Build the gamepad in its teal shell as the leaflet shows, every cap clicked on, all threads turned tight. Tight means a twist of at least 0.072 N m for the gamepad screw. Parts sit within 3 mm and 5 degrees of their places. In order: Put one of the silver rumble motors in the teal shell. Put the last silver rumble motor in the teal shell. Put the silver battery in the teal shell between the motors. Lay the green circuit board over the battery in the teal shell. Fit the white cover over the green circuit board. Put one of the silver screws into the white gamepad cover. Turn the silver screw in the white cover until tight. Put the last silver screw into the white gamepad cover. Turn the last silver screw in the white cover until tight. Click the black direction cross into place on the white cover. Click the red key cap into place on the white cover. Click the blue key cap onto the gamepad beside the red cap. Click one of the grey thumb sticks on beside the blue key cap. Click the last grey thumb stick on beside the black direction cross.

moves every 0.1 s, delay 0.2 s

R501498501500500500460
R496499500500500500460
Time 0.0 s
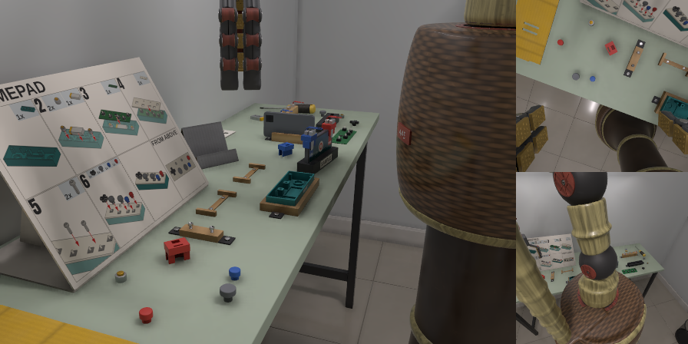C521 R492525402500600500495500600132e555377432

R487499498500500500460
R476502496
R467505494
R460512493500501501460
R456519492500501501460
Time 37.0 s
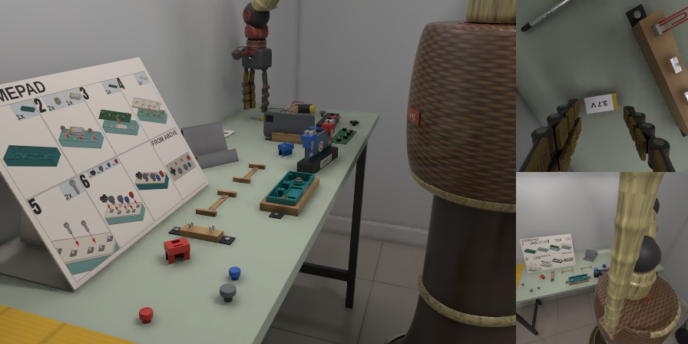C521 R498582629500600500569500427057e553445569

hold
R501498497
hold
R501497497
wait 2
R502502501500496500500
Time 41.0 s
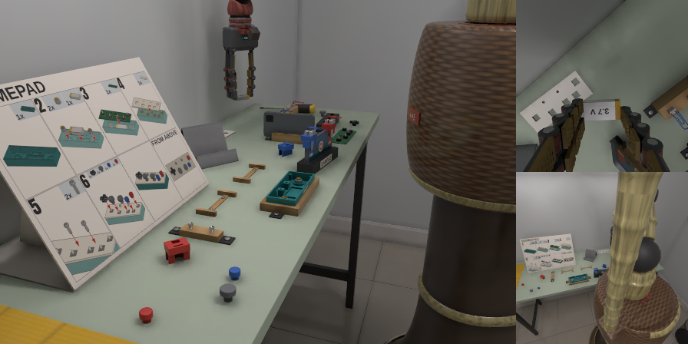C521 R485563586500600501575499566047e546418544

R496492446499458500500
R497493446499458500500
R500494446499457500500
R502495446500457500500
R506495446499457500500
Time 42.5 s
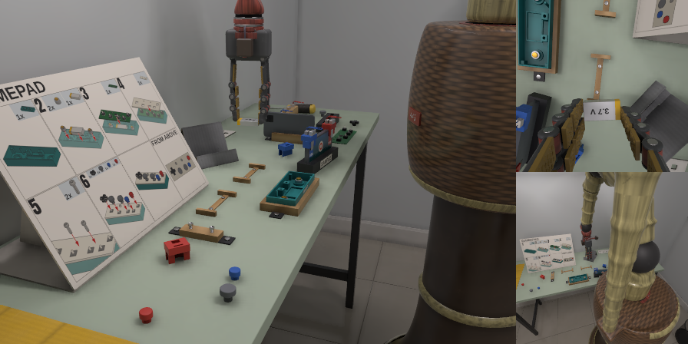C521 R496561502500600500400500505047e547400498

R528510455499457500500
R528512456499457500500
R527514458499458499500
R525517463499461499500
R522520470499465500500
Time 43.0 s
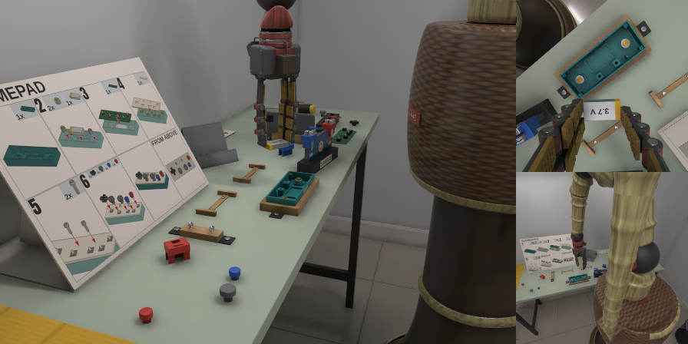C521 R509568478500600500426500432047e549402482

R515520480499472500500
R509519489499479500500
R504514496499489500500
R502509500499496500500
R501504501
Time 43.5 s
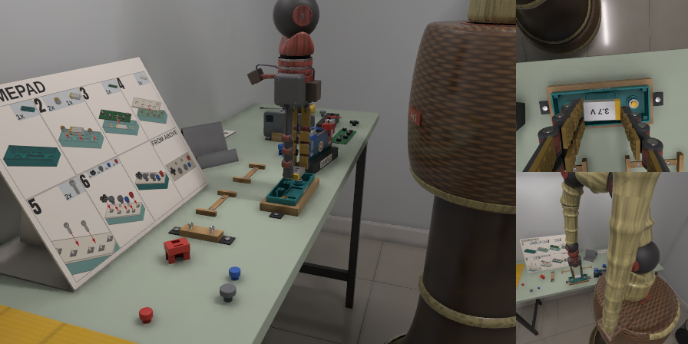C521 R516578467501600500464500407047e546409474

R502502501
R501500501
R500499501
hold
hold
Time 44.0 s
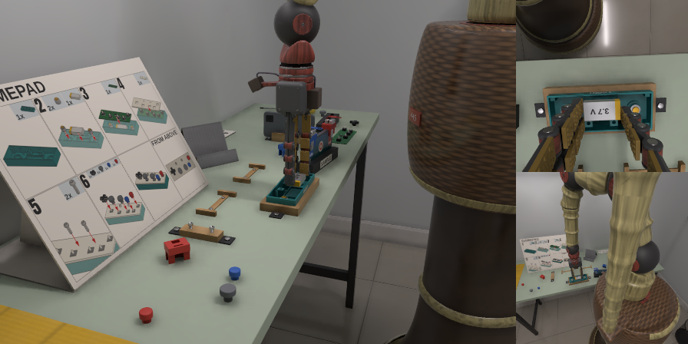C521 R516580467501600500464500407047e545411474

hold
hold
R501498502
R501499503
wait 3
R501501504497500499500
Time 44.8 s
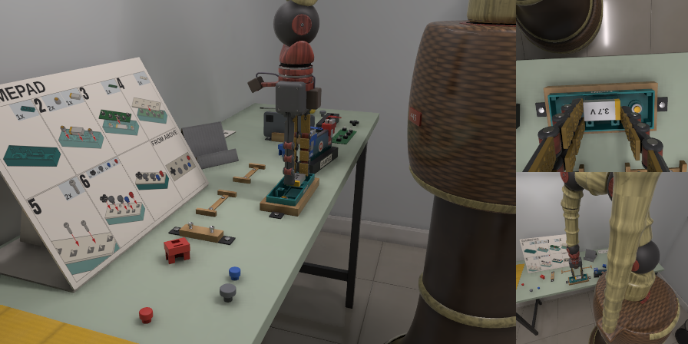C521 R516580468501600499464500407047e545411474

R499503505494500499500
R496504505493500499500
R497502503493500499500
R502503502494500499500
R504503502496500500500
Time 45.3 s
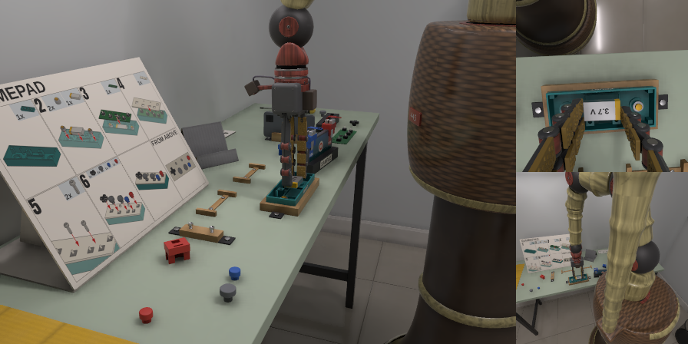C521 R514583469503600491464492407047e547415481

R504503502
R502503500
R499503499
R500502500
R501501501
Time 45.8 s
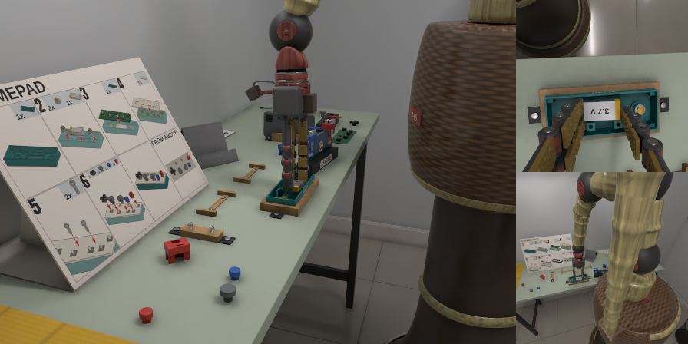C521 R515585469503599487464489407047e556421483

R501500501
R501501501
R501502501501500500500
R501503501504500501500
R502503500506500501500
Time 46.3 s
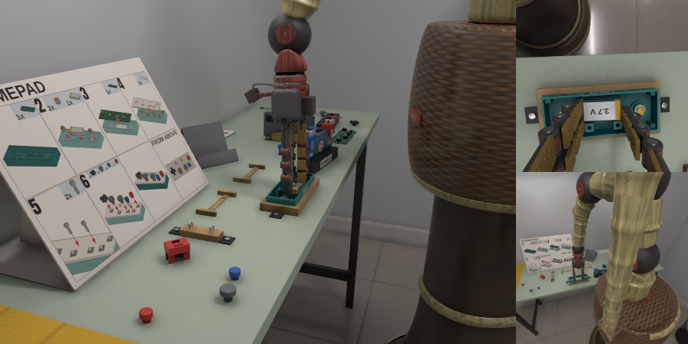C521 R515585469503599488464490407048e556421483

R503504499507500502500
R503503499506500501506
R502502499504500501510
R502502500502500500505
hold
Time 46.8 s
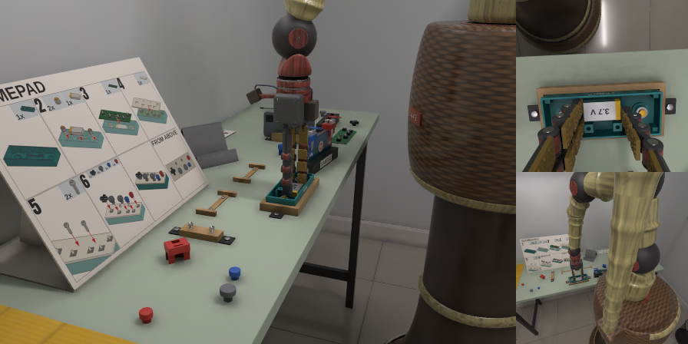C521 R515586469500600499464500407048e554420477

hold
hold
hold
R501488501
R501477501500501500500
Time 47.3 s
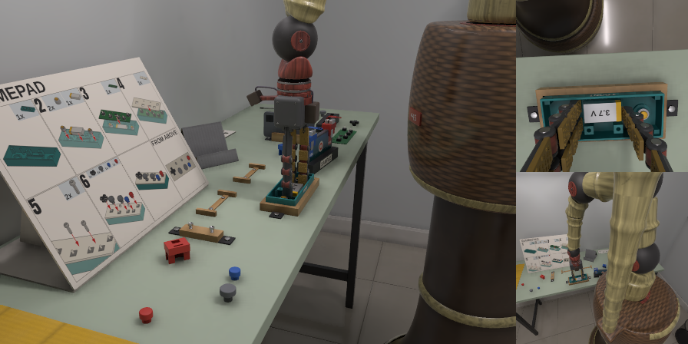C521 R515587469501600500464500407053e553421476

R502465504500510501500
R505459508500520500530
R507454518500528500500
R511453528500533499500
R515457538500536499500
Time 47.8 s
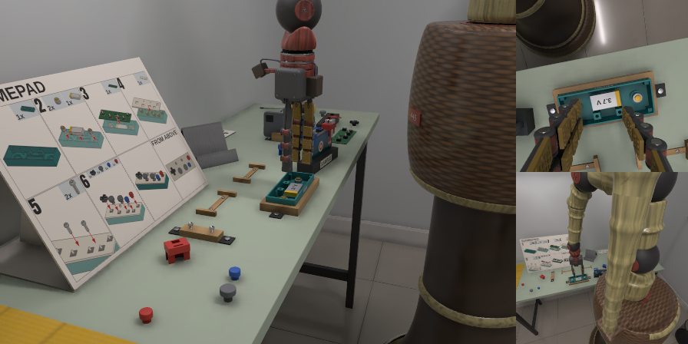C521 R517570472500600500442499418053e562406480

R519464545500537499500
R521474550500537499500
R522483554501537499500
R524492556501537499500
R524497556501537499500
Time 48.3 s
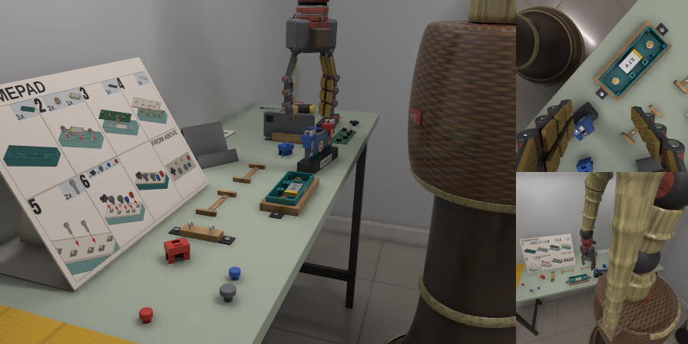C521 R527553495499600499404499471083e576392493

R525499557501537499500e511498526
R524499557501537499500e511500525
R525499557501537499500e510500525
R524499557502536499500e508500526
R524499557502536499500e508501526
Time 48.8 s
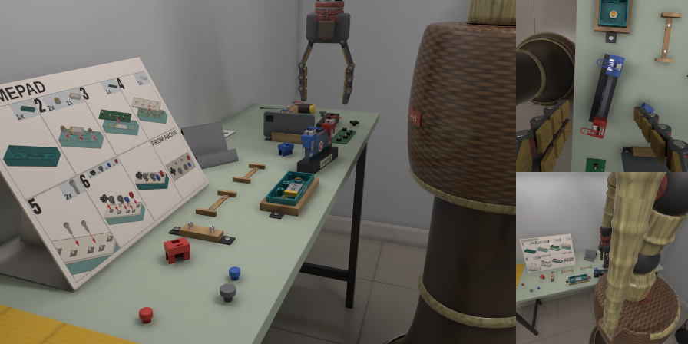C521 R540553524499600498407500537083e584390507

R524500556501537499500e508503526
R524501556501537499500e508505527
R524503556502537499500
R524508555502537499500
R523516553501537499500
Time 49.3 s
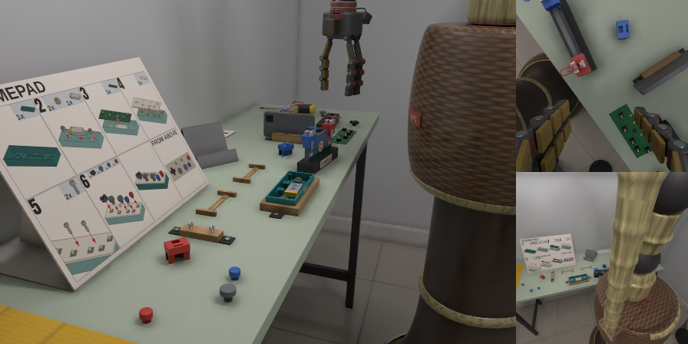C521 R552553554499600499450501587083e589392522

R521526549501537499500
R519534543502536499500
R515540532502533499500
R511541522502530499500
R507535512501524500500
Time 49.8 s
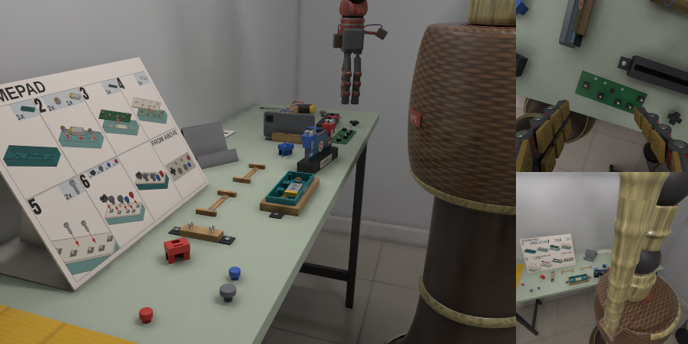C521 R562568577499600499513501599083e589405541

R504528506501518500500
R503518501501510500500
R502511499
R501505499
R501503499501500500500
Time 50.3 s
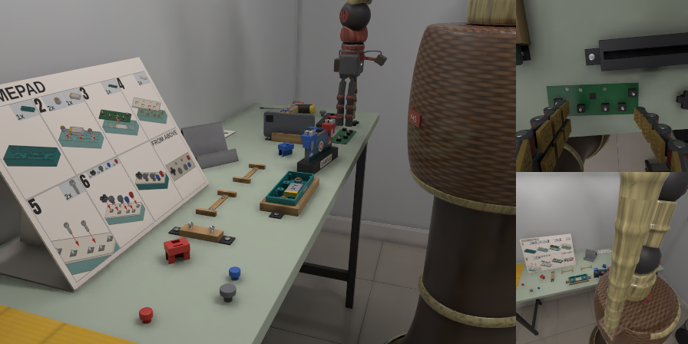C521 R564582581500600500539501592083e586415549

hold
hold
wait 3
R501499498
hold
hold
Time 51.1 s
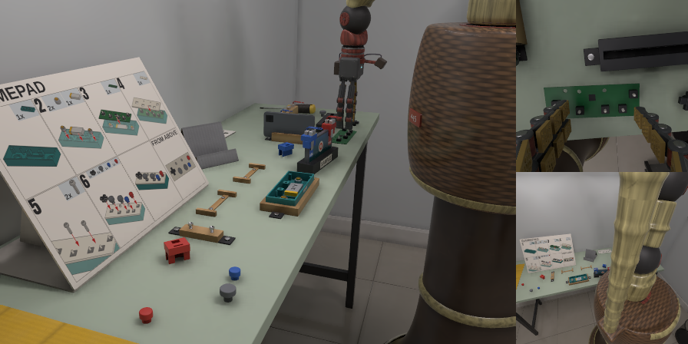C521 R564583581500600500539500592083e585416549

hold
R500503499
R499508499
R500511499
R500511500
R501508499
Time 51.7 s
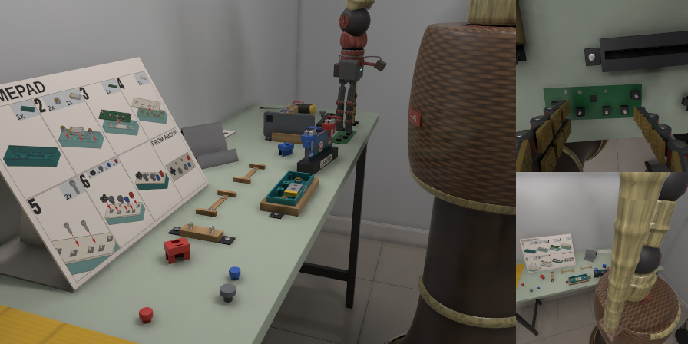C521 R564586581500600500539500592083e584419550

R501504499
R501501499
R501500499
hold
R501499499500500500488
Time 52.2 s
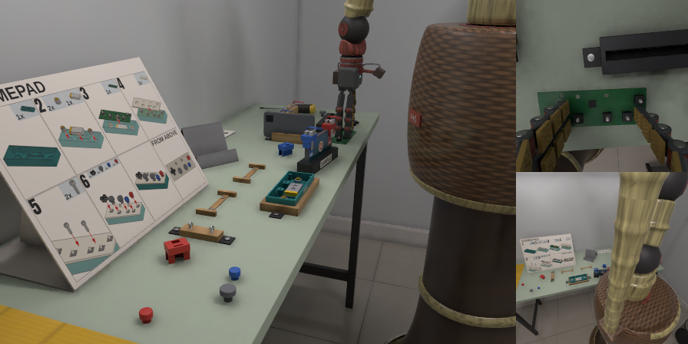C521 R564589581500600500539500592083e583422551

hold
hold
hold
hold
hold
hold
